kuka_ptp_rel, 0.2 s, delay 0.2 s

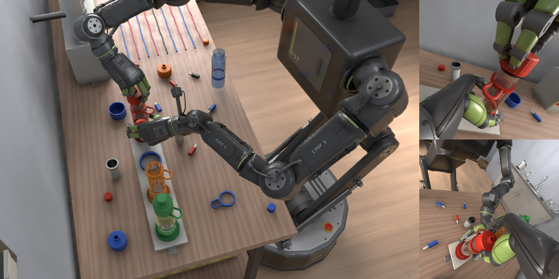R joints 92 31 -88 54 127 -97 -94, 537 -190 206, 0 1 -100, -50 87 1, 42, tips 15 18 124, 24 74 126, 6 75 125, -10 43 56, -22 42 51. L joints 55 7 -82 82 5 -42 128, 538 -188 74, 14 -81 -56, -98 -18 1, 61, tips 15 -9 124, 24 -85 125, 6 -85 126, -10 -40 66, -21 -39 60. Torso joints 415. Base. Camera 700 644 1120, -25 -53 -81, -90 43 0

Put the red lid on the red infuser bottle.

R: PTP_REL {A1 -0.03, A2 0.07, A3 0.02, A4 0.24, A5 0.00, A6 0.11, A7 0.13}
R: GRIP(27.0)
L: PTP_REL {A1 0.01, A2 0.21, A3 0.04, A4 0.30, A5 0.08, A6 -0.09, A7 -0.06}
L: GRIP(61.5)
